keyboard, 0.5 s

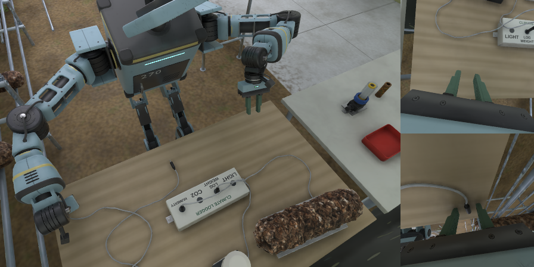R -459 893 282, -34 84 42, -79 -2 -61, 40. L 235 750 626, 13 91 -40, -95 0 -30, 30. Base. Camera 1768, 3 83 56, 100 -3 0

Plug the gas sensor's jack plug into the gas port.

R> x40
